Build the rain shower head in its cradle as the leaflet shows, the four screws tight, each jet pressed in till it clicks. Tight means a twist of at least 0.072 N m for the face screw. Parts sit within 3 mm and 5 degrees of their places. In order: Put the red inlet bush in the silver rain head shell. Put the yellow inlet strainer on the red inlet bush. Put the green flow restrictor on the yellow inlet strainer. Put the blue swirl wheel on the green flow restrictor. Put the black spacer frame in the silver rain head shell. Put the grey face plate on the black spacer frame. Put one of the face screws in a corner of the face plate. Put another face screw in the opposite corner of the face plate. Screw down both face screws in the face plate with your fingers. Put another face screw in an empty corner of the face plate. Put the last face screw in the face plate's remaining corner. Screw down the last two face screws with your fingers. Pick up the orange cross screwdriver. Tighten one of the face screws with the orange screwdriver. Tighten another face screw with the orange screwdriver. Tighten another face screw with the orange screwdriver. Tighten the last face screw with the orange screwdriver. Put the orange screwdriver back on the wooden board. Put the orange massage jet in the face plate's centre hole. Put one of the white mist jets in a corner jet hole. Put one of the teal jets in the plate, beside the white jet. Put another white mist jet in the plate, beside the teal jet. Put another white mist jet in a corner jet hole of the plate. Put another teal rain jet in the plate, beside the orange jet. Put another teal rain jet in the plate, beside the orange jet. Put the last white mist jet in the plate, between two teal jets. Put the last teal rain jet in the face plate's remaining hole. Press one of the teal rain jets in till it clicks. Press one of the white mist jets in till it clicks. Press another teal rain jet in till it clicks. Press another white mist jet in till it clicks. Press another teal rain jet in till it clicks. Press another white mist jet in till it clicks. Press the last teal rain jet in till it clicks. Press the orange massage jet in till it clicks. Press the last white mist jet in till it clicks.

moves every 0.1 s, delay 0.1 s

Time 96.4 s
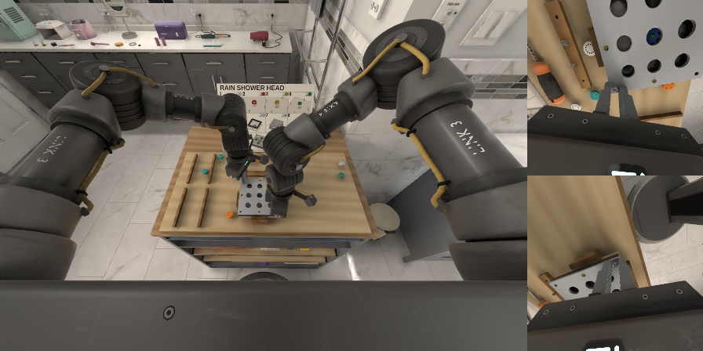C554 R509643313501600500493500400015e553534329 L477643346500600500467500406015e423548331 E500554

R500500499500441500500 L500500499500440500500e500500500
R500500500500441500500 L501500500500440500500e500500501
R501500500500442500500 L500500500500441500500
R500500500500442500500 L500500500500441500500e501499500
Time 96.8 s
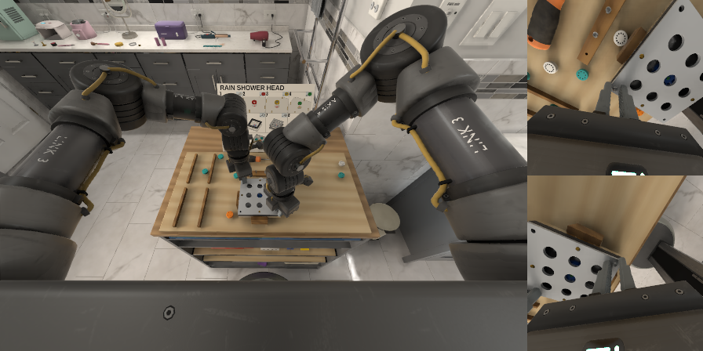C554 R509642313501600501569500427015e551530329 L477643346500600501548501412015e423548331 E500554

R500500500500446500500 L500500500500445500500e500498501
R500500500500464500500 L500499500500464500500
R500500500 L500500500500485499500
hold
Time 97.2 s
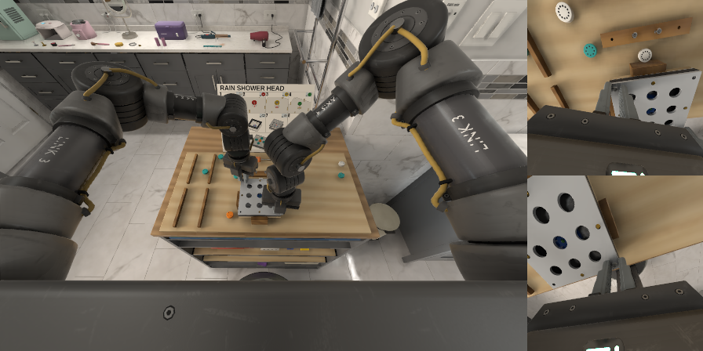C554 R509643313500600501599500489015e549529328 L477643346500600500594500465015e424549331 E500554

R500500500500500500500 L500500500500500500500
R500500500
hold
hold
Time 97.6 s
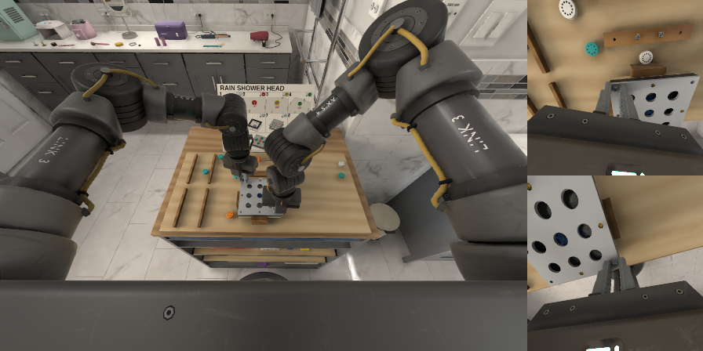C554 R509643313500600501600500492015e549529328 L477643346500600500595500468015e423549331 E500554

R500500500500509500492 L500500499500509500492
R500500500500520500500 L500500500500520500500
R500500500500536500500 L500500500500537500500
R500500500500549500500e503504501 L500500500500550500500e504487501
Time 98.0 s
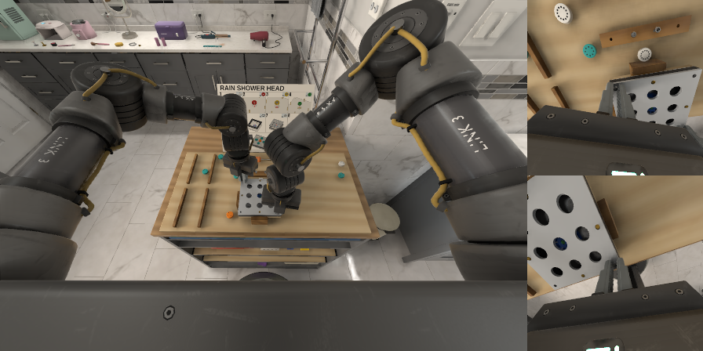C554 R509643313500600501598500479008e550529328 L477643346500600500590500456008e423549331 E500554

R500500500500556500500 L500500500500557500500
R500500500500558500497 L500500500500559500497
R500500500500558500500 L500500500500559500500e508486499
R500500500500558500500e505505502 L500500500500559500500
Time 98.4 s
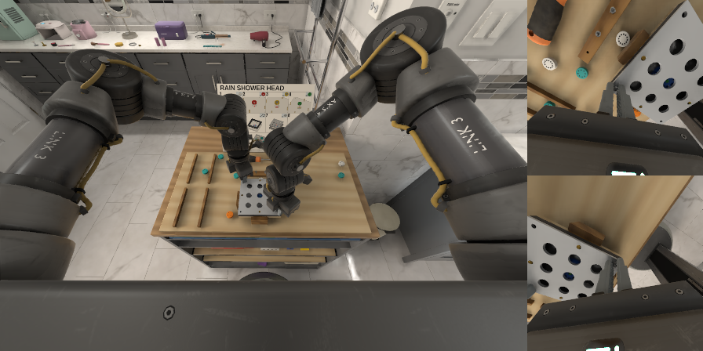C554 R509643313501600501557500418008e551532329 L477643346501600500534500406008e425544331 E500554

R500500500500558500500 L500500500500559500500
R500500500500559500500 L500500500500560500500
R500500500500558500500e504506501 L500500500501559500500
R500500500500558500500 L500500500501559500500
